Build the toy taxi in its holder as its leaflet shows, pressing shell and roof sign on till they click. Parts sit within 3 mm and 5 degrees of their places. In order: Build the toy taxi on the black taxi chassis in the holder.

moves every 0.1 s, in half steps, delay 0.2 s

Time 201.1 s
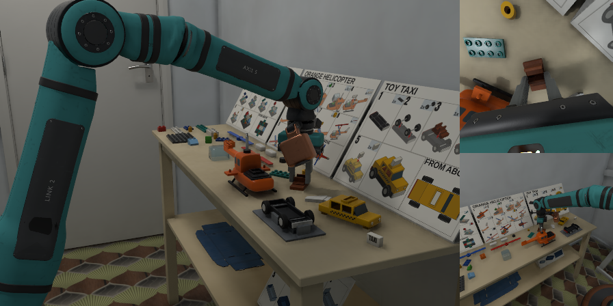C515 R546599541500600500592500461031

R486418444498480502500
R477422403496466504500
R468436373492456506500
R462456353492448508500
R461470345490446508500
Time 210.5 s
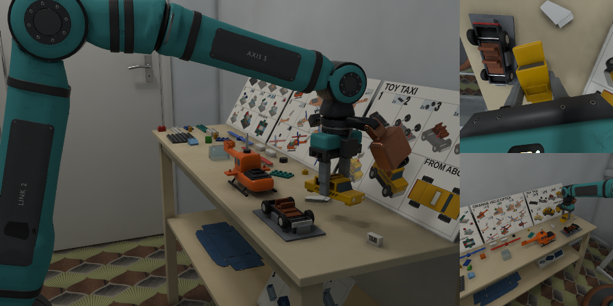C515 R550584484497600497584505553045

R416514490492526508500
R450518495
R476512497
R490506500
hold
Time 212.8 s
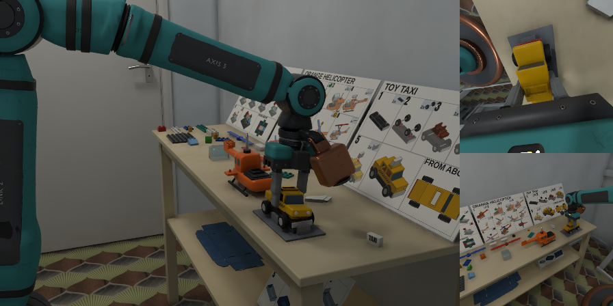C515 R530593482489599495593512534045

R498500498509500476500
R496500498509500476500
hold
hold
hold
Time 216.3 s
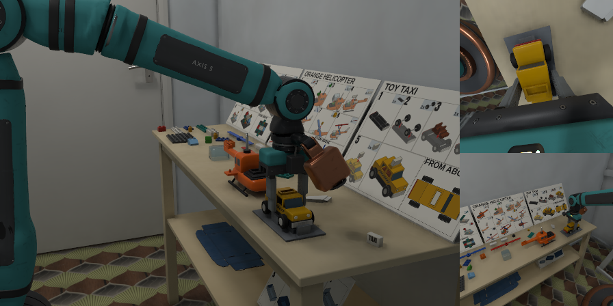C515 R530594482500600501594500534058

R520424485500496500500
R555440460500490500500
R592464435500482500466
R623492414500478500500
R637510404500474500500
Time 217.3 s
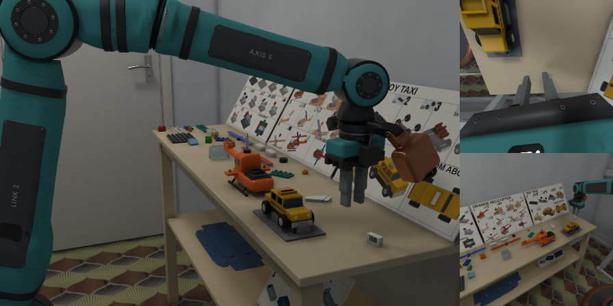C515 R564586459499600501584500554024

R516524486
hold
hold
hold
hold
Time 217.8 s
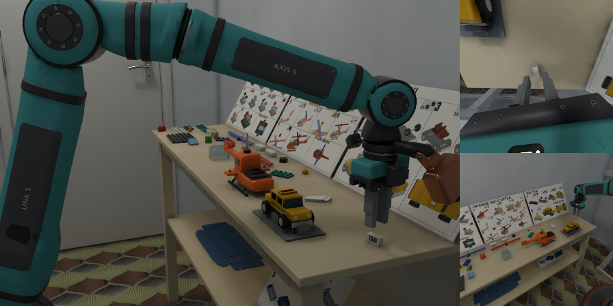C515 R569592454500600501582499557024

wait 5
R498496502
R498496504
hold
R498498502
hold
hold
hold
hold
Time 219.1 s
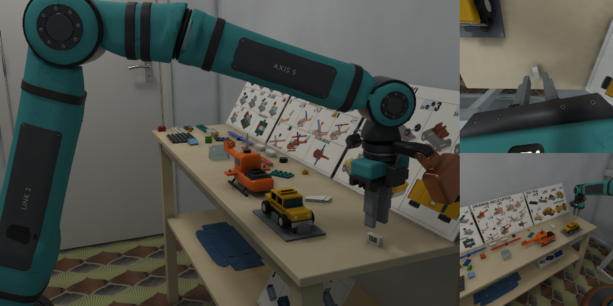C515 R569592455500600501582499557024

hold
R498510502498500500500
R496524502
R496540502
R496544502
R498532500
R498518500
hold
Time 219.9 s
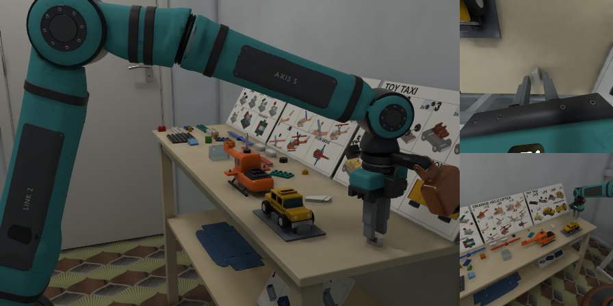C515 R569599455500600500582500557024

hold
hold
R498496502500502500476
hold
hold
hold
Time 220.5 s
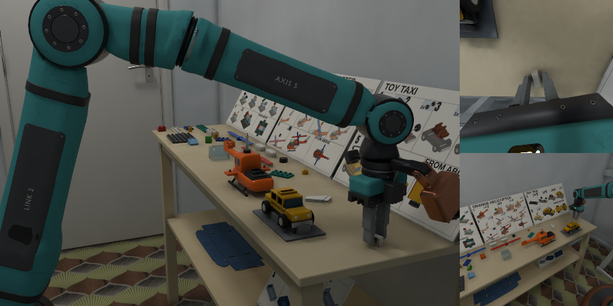C515 R569600455500600500583500556011

hold
R498498500
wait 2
R498480502
R494460504500496500500
R478432515498480498500
R457414529494460496500
R435410546490438494500
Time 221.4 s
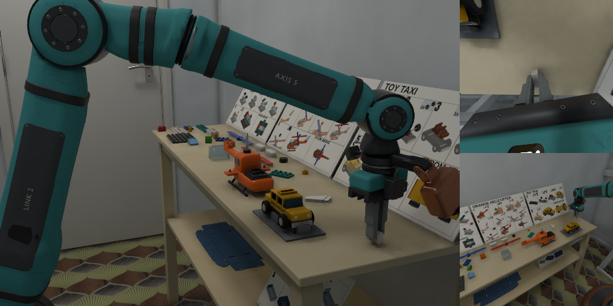C515 R569595455500600500581500558011

R416418558488422492500
R406434565486412492500
R400446569486406494500
R398456571484404496500
R398466571482404497500
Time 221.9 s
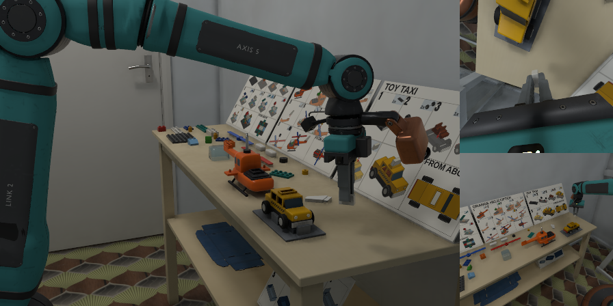C515 R553580466507600493541503591011

R400480569480406499500
R408490563480414499500
R425506550484430502500
R445516536488450502500
R467520521494472502500
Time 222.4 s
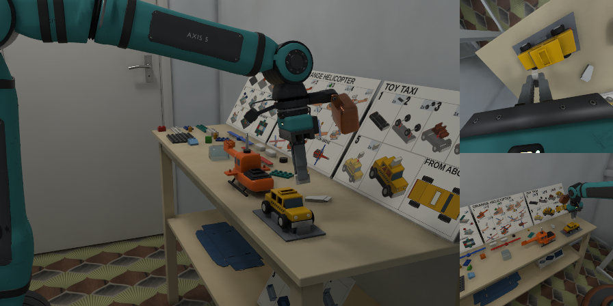C515 R534576480515598486479517596011

R486514510
hold
hold
hold
hold
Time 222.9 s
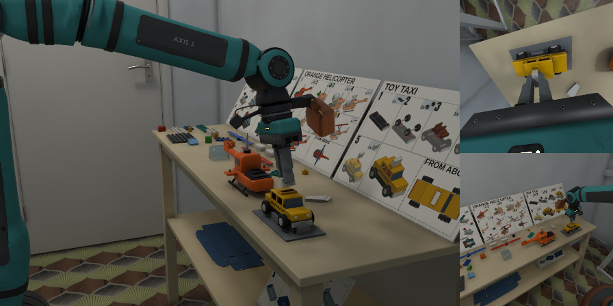C515 R530579482516598485468519593011

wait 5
R498498498
hold
hold
R498498498
hold
hold
R498502498
R500506498
R500510498
R498510500
R496508500
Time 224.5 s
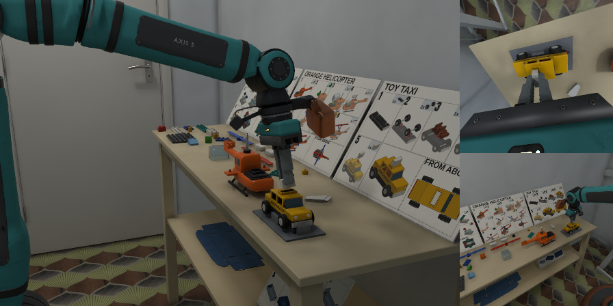C515 R530580482516598485468519593011

R494504502504500502500
R496504500517500519500
R500504498529500533500
R502504496529500533500
R502500498
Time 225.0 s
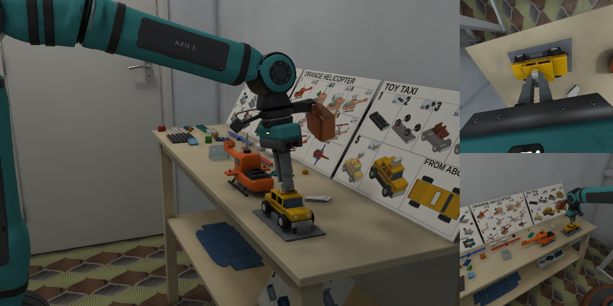C515 R530582482509599492467511594011

hold
hold
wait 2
R500502500
R500506498
R498508498
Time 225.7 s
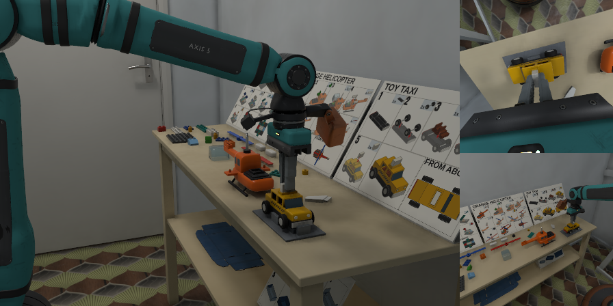C515 R530582482500600500466500594011

R498510498
hold
hold
hold
R500500500
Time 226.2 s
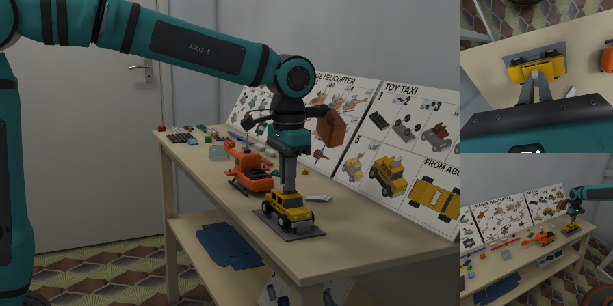C515 R530583482500600500466500594011

R498492500
R498490500
hold
hold
hold
hold
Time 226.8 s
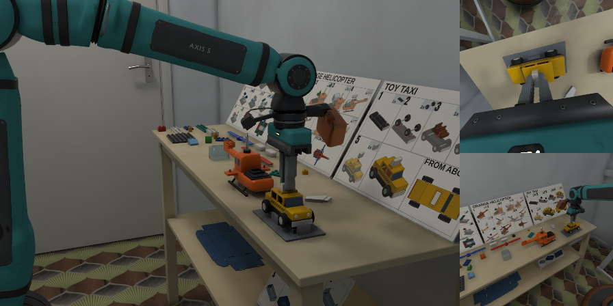C515 R530582482500600500466500594011

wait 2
R498500500
R500504500
hold
R500502500500500500515
R498498500500500500513
hold
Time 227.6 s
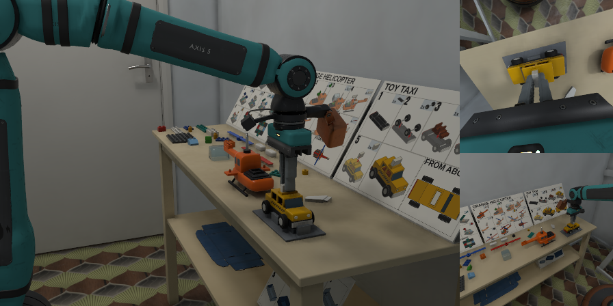C515 R530583482499600500466500594019

hold
R498498498
hold
hold
R498476500
R494448500
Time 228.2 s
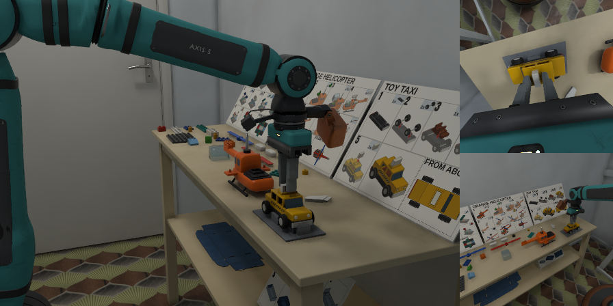C515 R530583482499600500466500594024

R480406495
R466378491
R458378489
R460398489500500500540
R472436493500500500540
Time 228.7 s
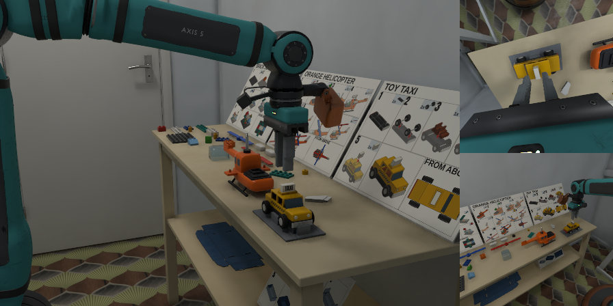C515 R527566481500600500466500594024

R484466496500500500540
R494486498500500500522
hold
hold
hold
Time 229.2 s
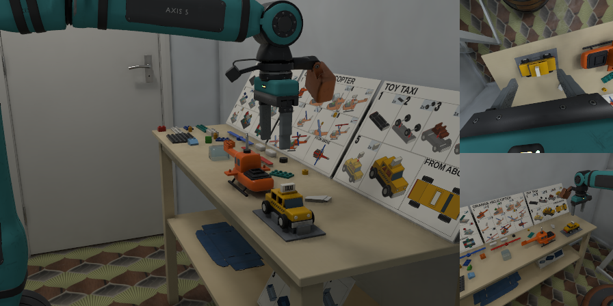C515 R523558480500600500466500594080

hold
hold
hold
hold
hold
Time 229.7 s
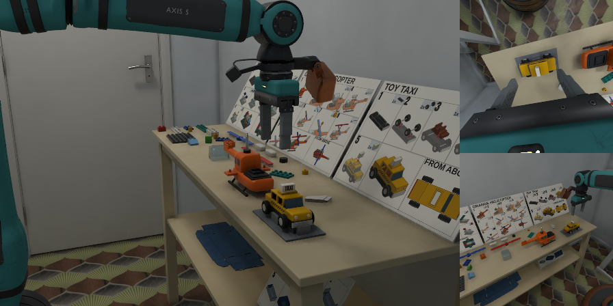C515 R523558480500600500466500594080

hold
hold
hold
hold
hold
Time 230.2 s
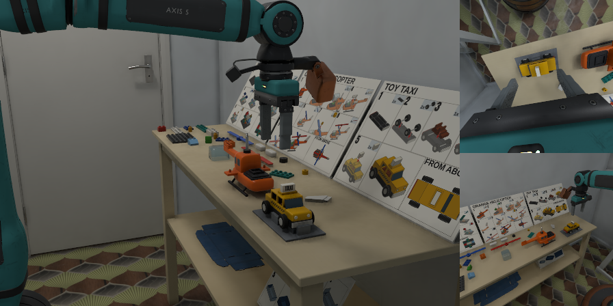C515 R523558480500600500466500594080

done
